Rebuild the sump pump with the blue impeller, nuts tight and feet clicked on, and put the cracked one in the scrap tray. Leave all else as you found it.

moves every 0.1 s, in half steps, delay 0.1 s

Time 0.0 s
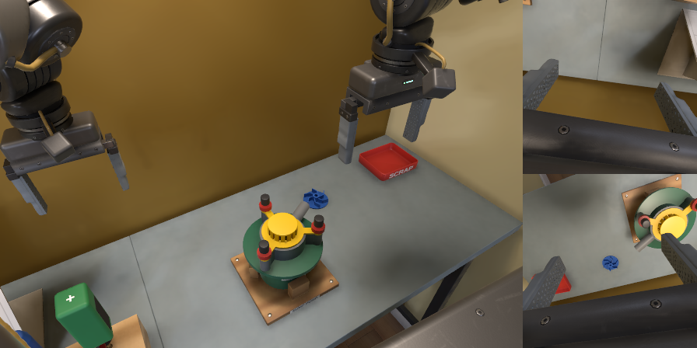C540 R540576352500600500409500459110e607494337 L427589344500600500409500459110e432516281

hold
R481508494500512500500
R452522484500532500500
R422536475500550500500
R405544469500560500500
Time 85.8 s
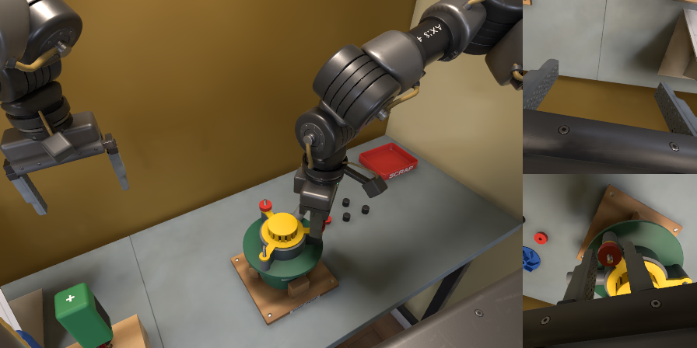C540 R521621352500600500464500407031e576533373 L427589344500600500409500459110e432517281

hold
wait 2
R500500500
R500502500
hold
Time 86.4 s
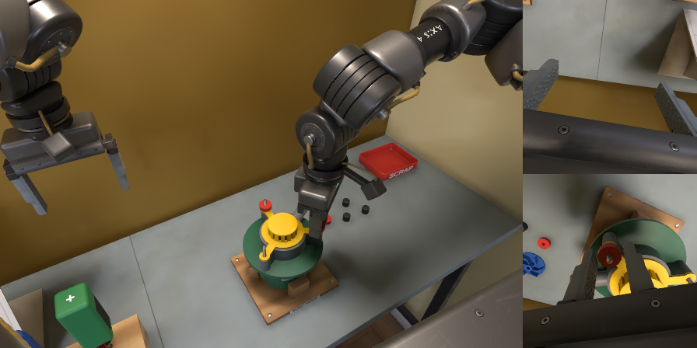C540 R521621352500600500457500410031e576533374 L427589344500600500409500459110e432517281

hold
hold
R500500500500452500469
R500500500500404500500
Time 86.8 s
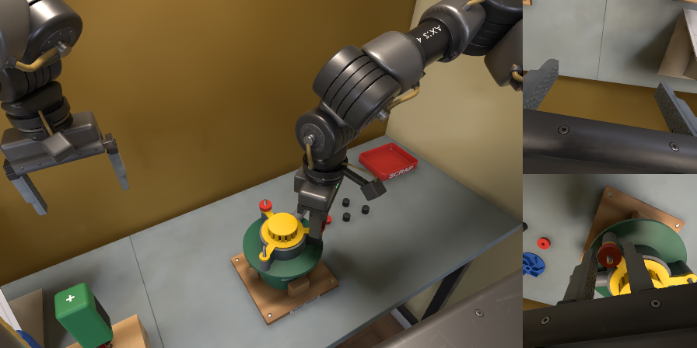C540 R521621352500600500458500409031e576533374 L427589344500600500409500459110e432517281

R500500500500376500500e500480488
R500500500500372500500
R500500500500370500500
R500500500500372500500e501482487
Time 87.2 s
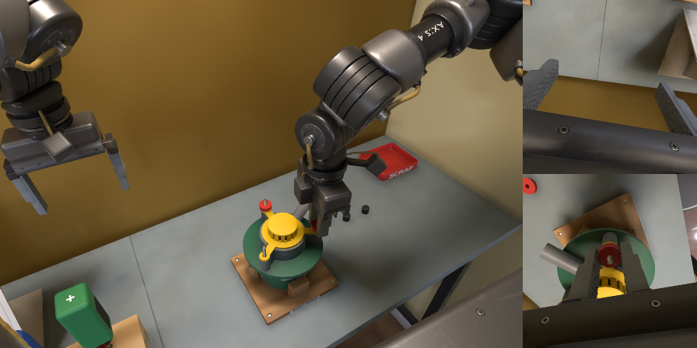C540 R521621352500600500529500404025e576530372 L427589344500600500409500459110e432516281

R500500500500372500500
R500500500500372500500
R500500500500372500500
R500500500500372500500e499482486
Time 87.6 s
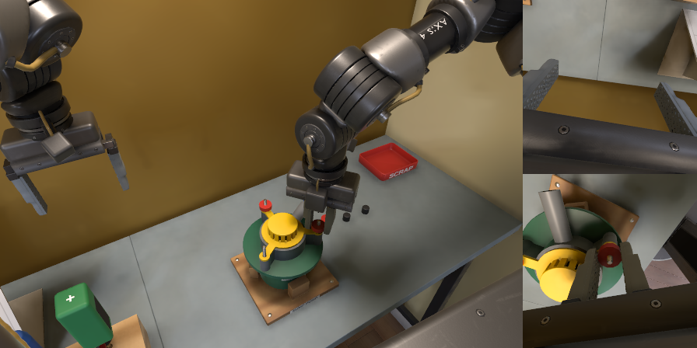C540 R521621352500600500595500470025e576527370 L427589344500600500409500459110e432516281

R500500500500372500500
R500500500500370500500
R500500500500372500500e500482484
R500500500500372500500
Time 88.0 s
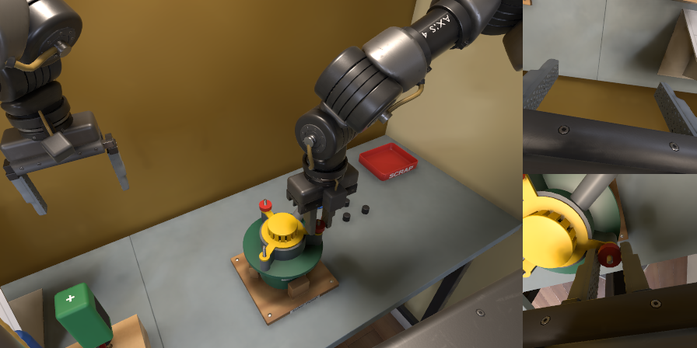C540 R521621352500600500584500554025e576524367 L427589344500600500409500459110e432516281

R500500500500372500500
R500500500498372499500e499484486
R500500500498374499500
R500500500500374500500
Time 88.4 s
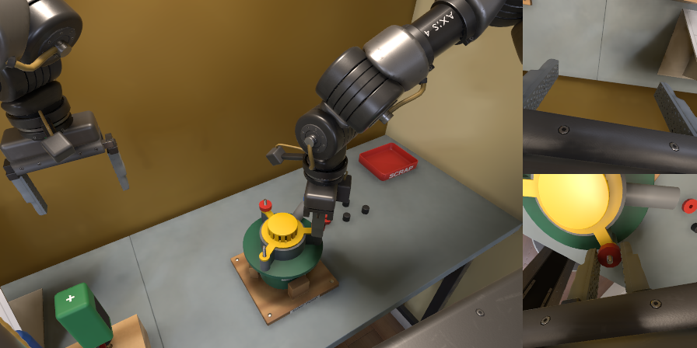C540 R521621352500600500514500599025e576521364 L427589344500600500409500459110e432516281

R500500500500370500500e498484483
R500500500498372499500
R500500500498372499500
R500500500500372500500e497484480
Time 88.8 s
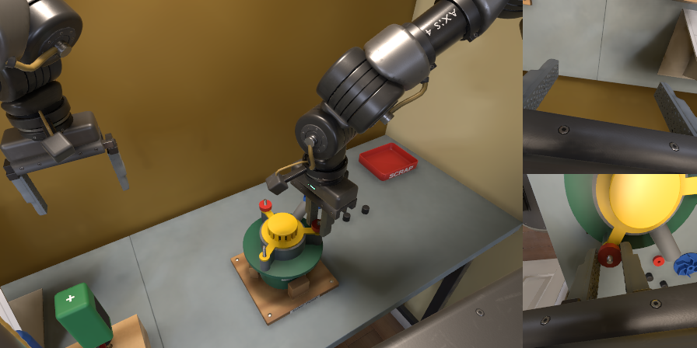C540 R521621352501600500433501574025e575518360 L427589344500600500409500459110e432516281

R500498500500372500500
R501496498500372500500
R500494500500374500500e498482478
R500496500499380502500
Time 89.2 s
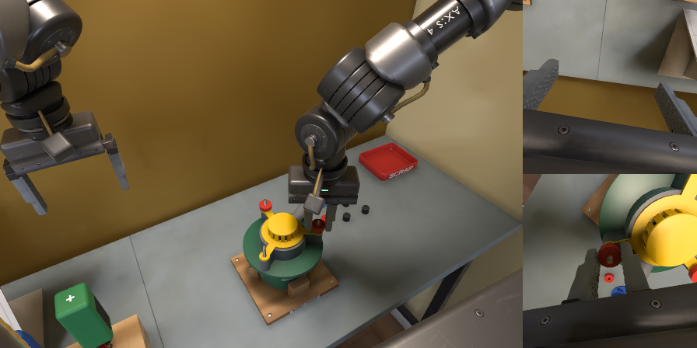C540 R521620352501600500400501496025e574515357 L427589344500600500409500459110e432517281

R500498500498422499500
R500498500498466499500
R500500500500492500500
hold
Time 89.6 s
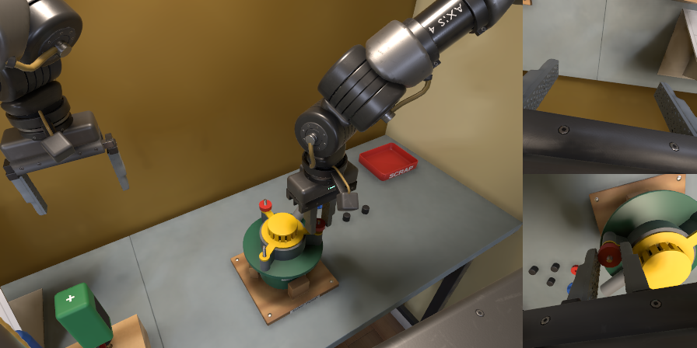C540 R521620352501600500412500452025e574513354 L427589344500600500409500459110e432517281

hold
hold
R500472500
R501446503500504500500
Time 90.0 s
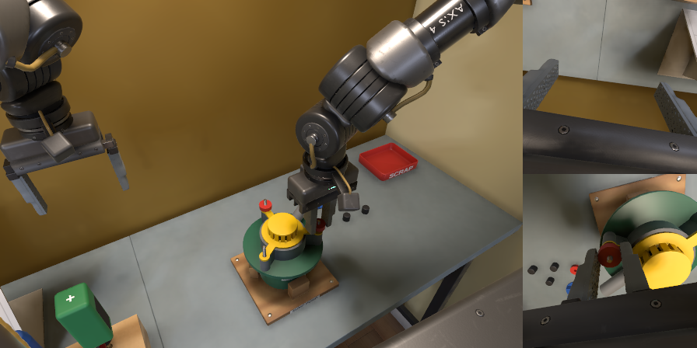C540 R521620352500600500412500452025e574513354 L427589344500600500409500459110e432517281

R499428511500512500500
R496434523500528500500e522474481
R486456557500562500500
R480482588500596500500
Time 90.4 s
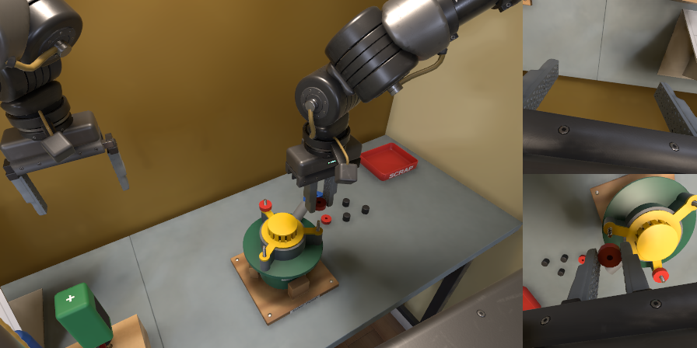C540 R520607355500600500407500464025e579508351 L427589343500600500409500459110e432516281

R477500606500614500500
R477502611501618498500
R477504606501618498500
R479508603503620499500
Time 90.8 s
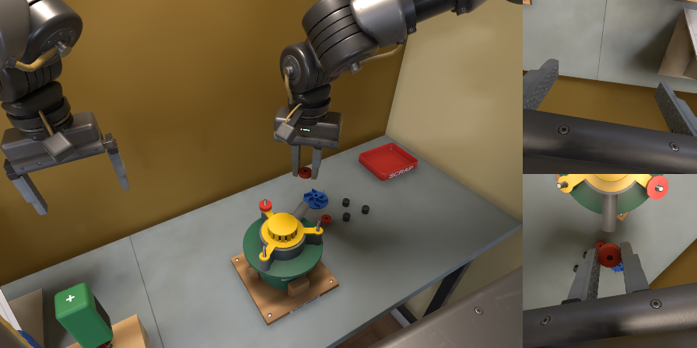C540 R516606375501600499408501538025e577513357 L427589344500600500409500459110e432516281

R479524594503620499500
R482542584503618499500
R486572566502614501500
R491594545502608501500
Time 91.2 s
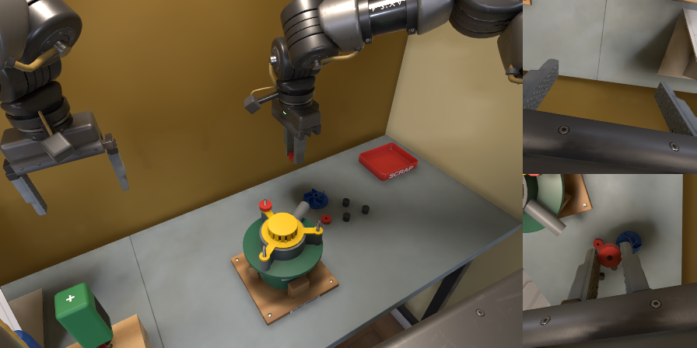C540 R512612393501600499465501594025e570525365 L427589344500600500409500459110e432516281

R496610523503596499500
R499614506503584499500
R500616500502578501500
R501616498502574501500
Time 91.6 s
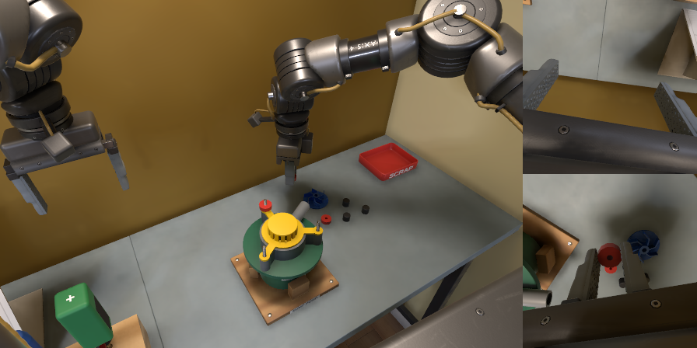C540 R511633397501600500527500596025e568542374 L427589344500600500409500459110e432516281

R501608498500570500500
R500594500500560500500
R500568500500538500500
R500544500502516501500
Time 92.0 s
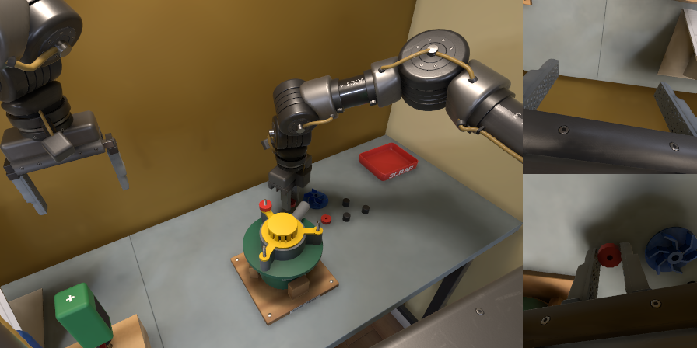C540 R512653397501600500566500575025e567559380 L427589344500600500409500459110e432516281

R500520500502504501500
hold
hold
hold
R501500498500500500510
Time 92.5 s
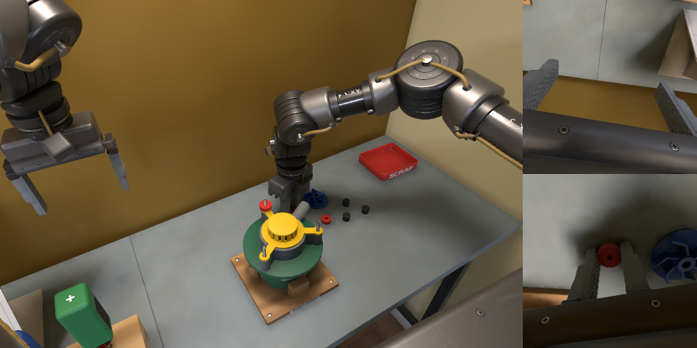C540 R512657397500600500569500572025e566564381 L427589344500600500409500459110e432516281

hold
hold
R500500500
R500494500
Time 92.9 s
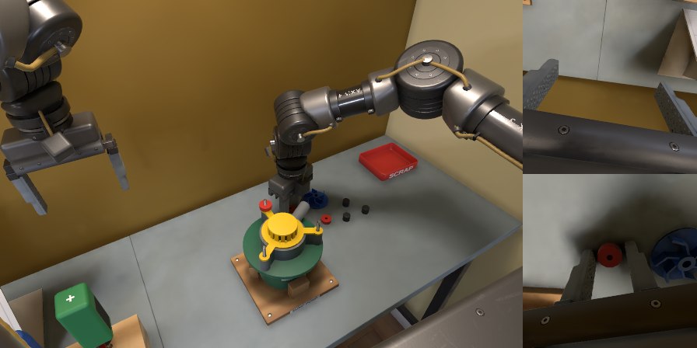C540 R512657397500600500569499572035e567564381 L427589344500600500409500459110e432516281

R500464500500510500500
R500428500500526500500
R498398499500558500500e509440489
R498386499500586500500e506428481
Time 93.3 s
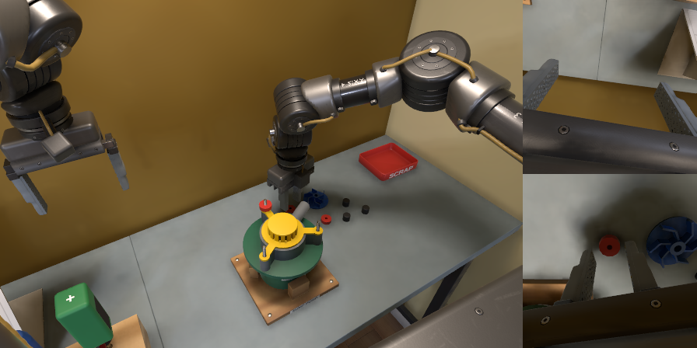C540 R512649398500600500577500564035e567560381 L427589344500600500409500459110e432516281

R498380499500602500500e504418472
R500382500500608500500e502414464
R498388495498610499500e499418458
R494396485498616499500e493428455
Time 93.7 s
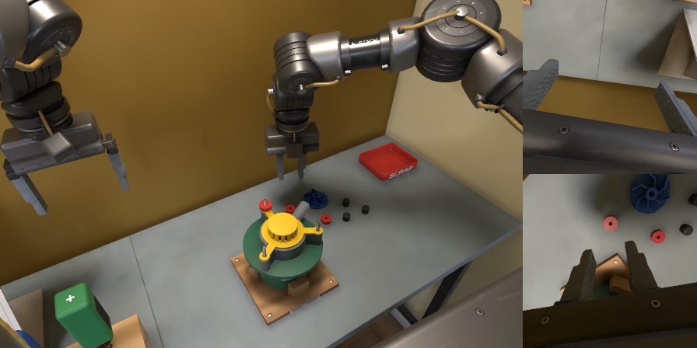C540 R511626397500600500600500500035e569544376 L427589344500600500409500459110e432516281

R487412474500620500500e490440457
R482434462500620500500e488452461
R476454452500622500500e486464464
R474470444500622500500e484476471
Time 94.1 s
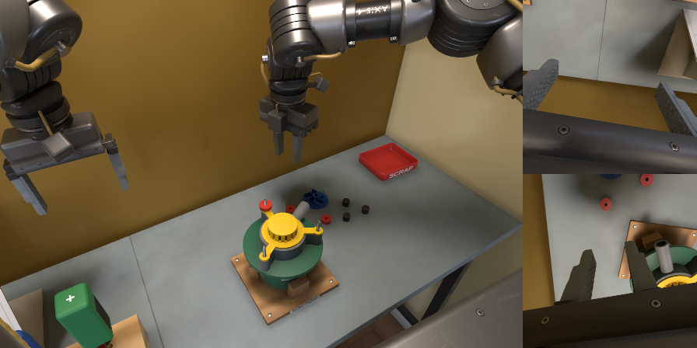C540 R509609392500600500569500428035e567532368 L427589344500600500409500459110e432516281

R469484437500622500500e482484474
R469492432500620500500e480486475
R465498428498622499500e477492476
R467502429498622499500e475498479
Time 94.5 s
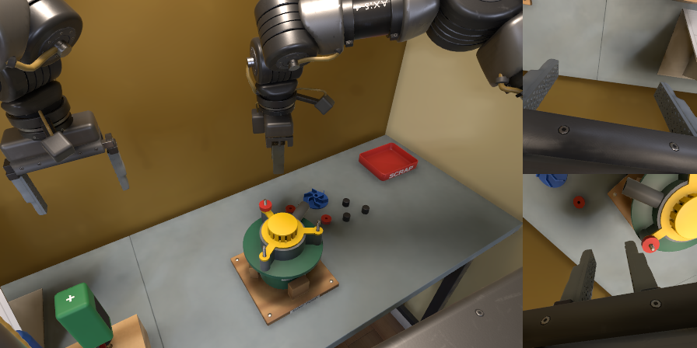C540 R503606379500600501494501400035e564528362 L427589344500600500409500459110e432517281

R470518435500608500500e476516493
R477540448500588500500e479532509
R485560469499554502500
R494568490
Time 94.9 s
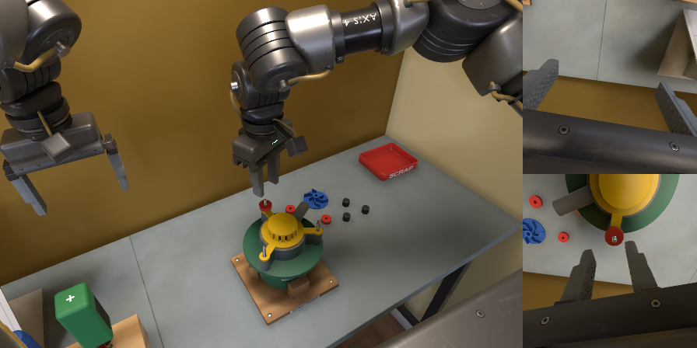C540 R497611367501600500432501426035e559530360 L427589343500600500409500459110e432516281

R500560500
R502542501
R501520498
hold
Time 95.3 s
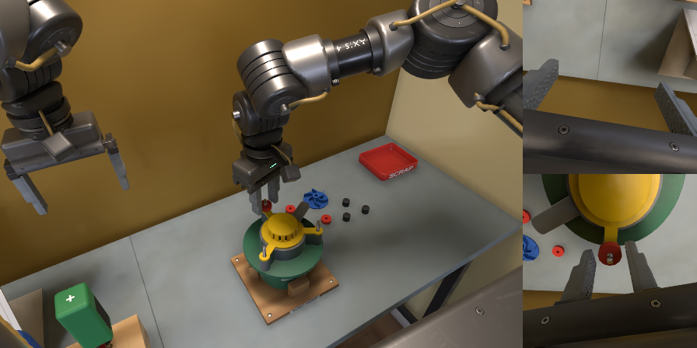C540 R496621367500600500429500429035e558538365 L427589344500600500409500459110e432516281

hold
hold
R500500500500500500465
hold
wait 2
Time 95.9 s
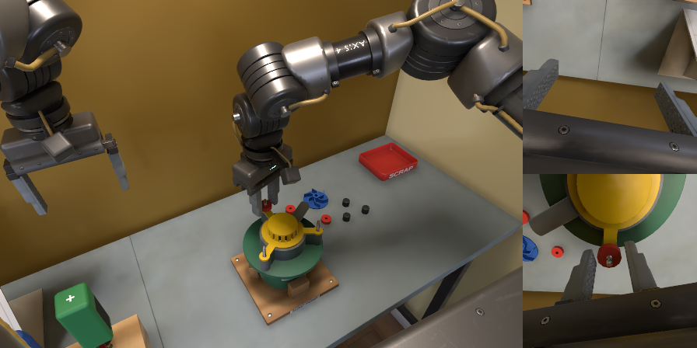C540 R496622367500600500429500429027e558538365 L427589344500600500409500459110e432516281

hold
hold
R500500500500492500500
R500500500500452500500
R500500500500406500500e498478483
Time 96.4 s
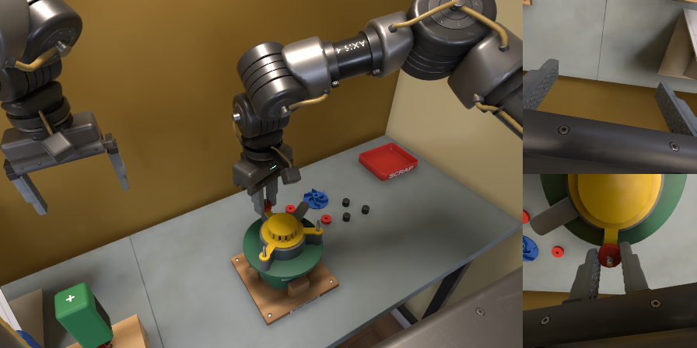C540 R496622367500600500430500428024e558538365 L427589344500600500409500459110e432516281

R500500500500380500500
R500500500500372500500
R500500500500372500500e499470477
R500500500500372500500
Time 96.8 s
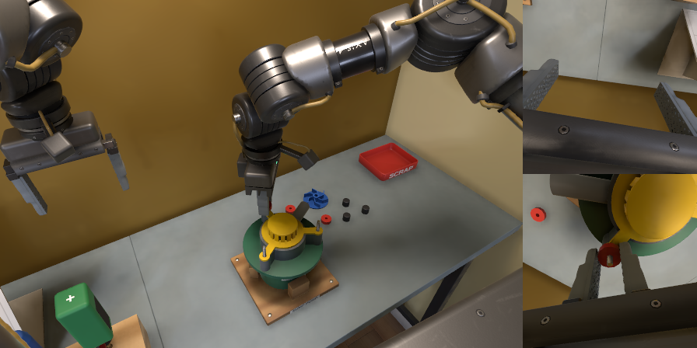C540 R496622367500600500494500400023e557534362 L427589343500600500409500459110e432517281

R500500500500372500500
R500500500500372500500
R500500500500372500500e499486486
R500500500500374500500e501494494
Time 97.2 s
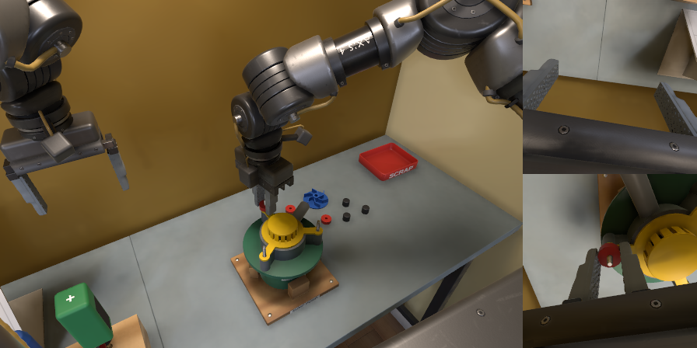C540 R496622367500600500565500424023e557529357 L427589344500600500409500459110e432516281

R500500500500372500500e500500500
R500500500500372500500e501502503
R500500500500372500500
R500500500500372500500e501498498
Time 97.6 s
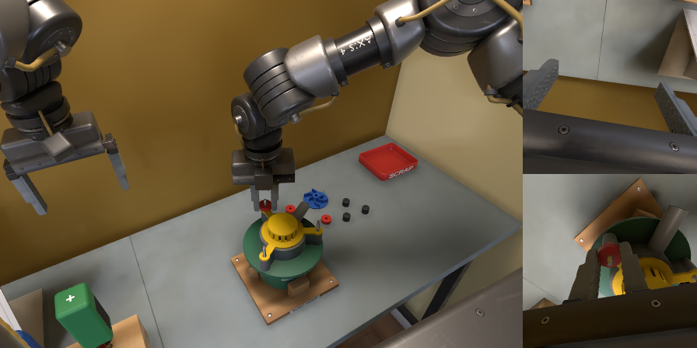C540 R497622367500600500599499512023e557528356 L427589344500600500409500459110e432516281

R500500500500372500500e501502503
R500500500498372499500e502504505
R500500500498370499500e499498497
R500500500500372500500e499498497
